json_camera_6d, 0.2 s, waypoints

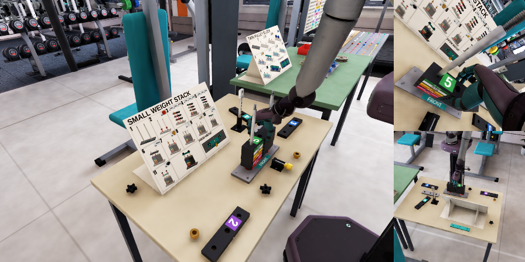R 243 18 869, 9 76 64, -77 -36 54, 45, tips 15 15 125, 24 76 126, 6 76 126, -10 43 56, -22 42 51. Base. Camera 640, -5 -83 -56
{"arm": {"position": [0.243, 0.018, 0.869], "rotation": [-0.637, 0.542, -0.549, -0.765, -0.357, 0.535], "gripper": 0.045, "thumb": [0.015, 0.015, 0.125], "index": [0.024, 0.076, 0.126], "middle": [0.006, 0.076, 0.126], "ring": [-0.010, 0.043, 0.056], "little": [-0.022, 0.042, 0.051]}, "base": [0.000, 0.000, 0.000]}

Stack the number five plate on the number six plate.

{"arm": {"position": [0.243, 0.018, 0.869], "rotation": [-0.636, 0.542, -0.549, -0.766, -0.357, 0.535], "gripper": 0.062, "thumb": [0.015, 0.007, 0.125], "index": [0.024, 0.084, 0.126], "middle": [0.006, 0.084, 0.126], "ring": [-0.010, 0.041, 0.060], "little": [-0.021, 0.040, 0.053]}, "base": [0.000, 0.000, 0.000]}
